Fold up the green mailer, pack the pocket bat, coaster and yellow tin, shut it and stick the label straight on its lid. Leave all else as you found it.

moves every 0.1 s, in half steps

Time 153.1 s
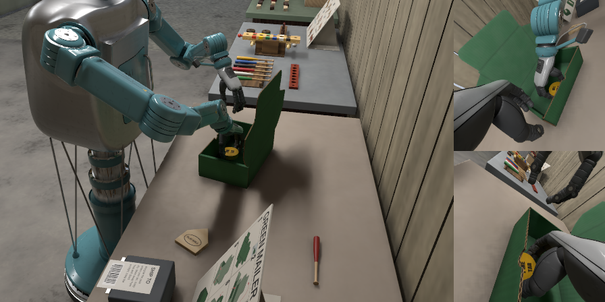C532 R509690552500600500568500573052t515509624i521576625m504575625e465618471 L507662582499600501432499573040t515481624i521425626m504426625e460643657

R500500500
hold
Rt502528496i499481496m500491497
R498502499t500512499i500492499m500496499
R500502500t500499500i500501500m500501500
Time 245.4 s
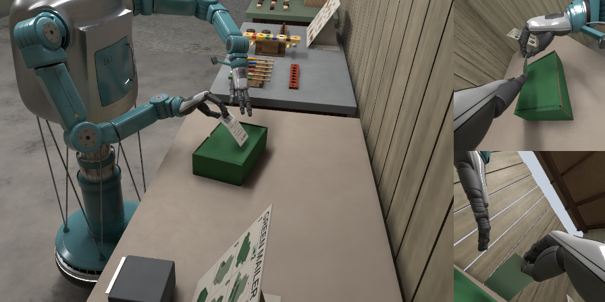C532 R502651544583542464539409483000t516543623i523552625m505553625e397658516 L515664585501600495477505597030t556397575i527357597m504347602e481597673

R506504508
hold
R500500500
hold
hold
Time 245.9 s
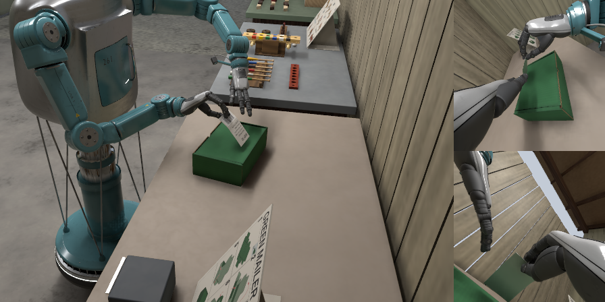C532 R502652544583543464539409483000t516543623i522552625m505553625e398658516 L515664585501600495477505597030t556397575i527357597m504347602e481597673

hold
hold
R500500497
hold
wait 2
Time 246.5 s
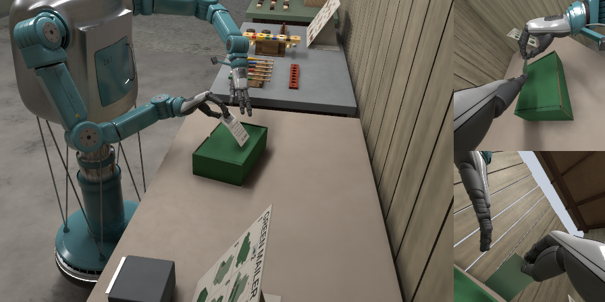C532 R502652544583543464539410483000t516543623i522552625m505553625e398658516 L515664585501600495477505597030t556397575i527357597m504347602e481597673

R500520500500498500500
R497540500
R489548504
R481546507
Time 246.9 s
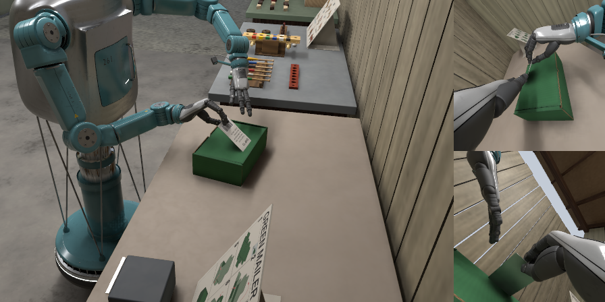C532 R501659544584542465539409483000t516543623i522552625m505553625e396659516 L515664585501600495477505597030t556397575i527357597m504347602e481597673

R477544509
R478540508
R486526507
R495510503
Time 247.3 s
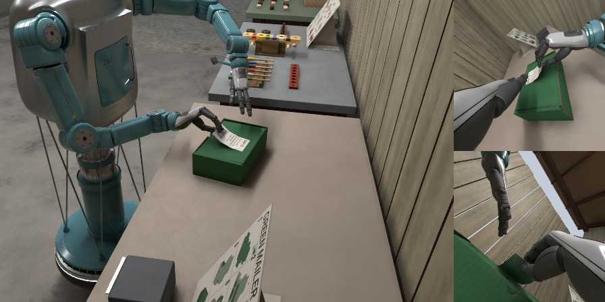C532 R497666546584542465539409483000t516543623i522552625m505553625e393660518 L515664585501600495477505597030t556397575i527357597m504347602e481597673

hold
hold
L499514473501506493500
L497528445503512487500
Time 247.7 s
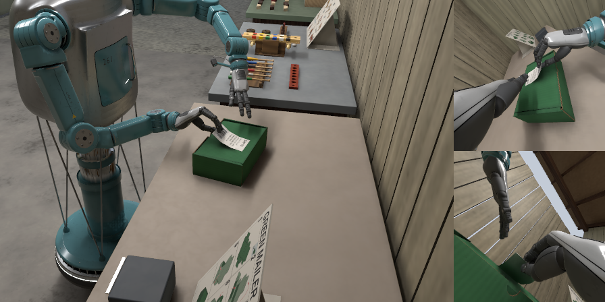C532 R497666546583543465539409483000t516543623i522552625m505553625e393660518 L515666581504600495480505598030t556397575i527357597m504347602e482597671

L495540422503516484500
L497544417503518481500
L497548429501514483500
L497548453500510487500e504522449
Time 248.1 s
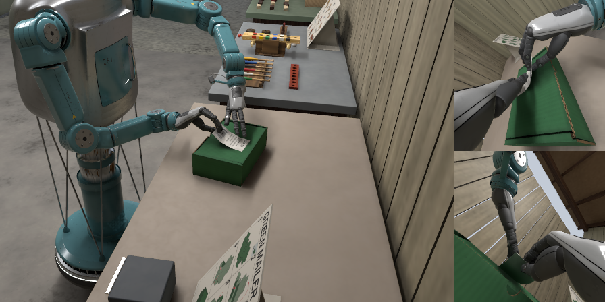C532 R497666546583543465539410483000t516543623i522552625m505553625e393660518 L514675566515599496492505600030t556397575i527357597m504347602e485603657

L498552480501506493500
L500550497
L499534504
L499522507
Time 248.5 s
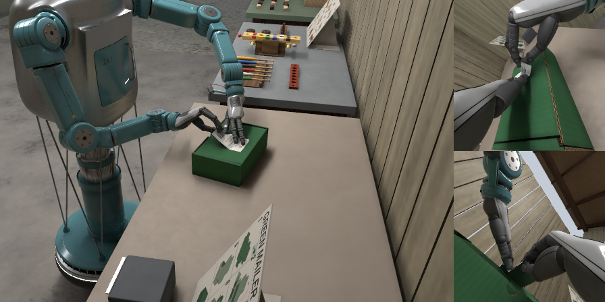C532 R497666546583543465539409483000t516543623i522552625m505553625e393660518 L514682564518598493494508599034t556397575i526354593m504343597e484607653

R500500500500498500500
Li501503504
Lm501505506
Rt502510496i498490495m500495497 Li501504505m501506507
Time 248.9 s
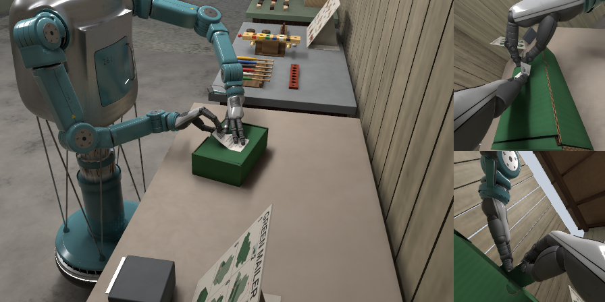C532 R497666546584542465539409483000t516543623i522552625m505553625e393660517 L514682564518598492494509599034t556397575i526353592m504342597e484608654

Rt501500500i500499500m500499500 Li501505506m501507508
Rt500499500i500501500m500501500 Li501506507
Rt500498500i501502500m500502500 Li501506507
Rt500498500i500502500m500502500 Li501506507m501507508
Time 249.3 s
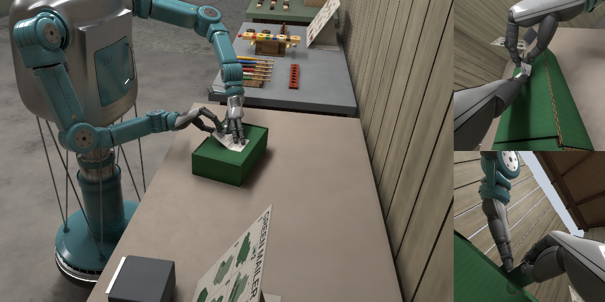C532 R497666546584542465539409483000t516541623i522554625m505554625e393660517 L514682564518598492494509599033t556397575i526354594m504344598e484608654

Rt500497500i500503500m500503500 Li501506508m501507508
Rt500492500i500507500m500507500 Li501507508
Rt500490501i499506500 Li501508509m501507509
Rt499489501i499505500m499505500 Li501506507m501507509
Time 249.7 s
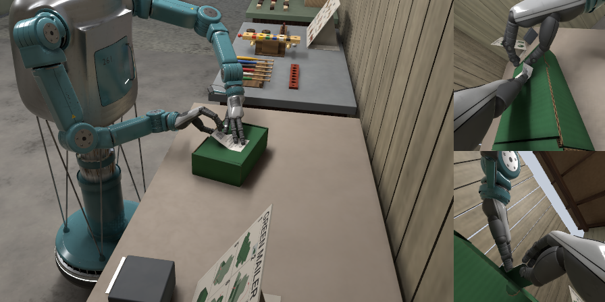C532 R497666546584542465539409483010t516535623i522560625m505561625e393660517 L514681564518598491494510599032t556396575i527355595m504344599e484608654

Rt499490501 Lt499499500i501507507m501508510
Rt499490501 Lt500499500i501507507m501509510
Li501508508m501510511
Rt500500501 Lm501510510
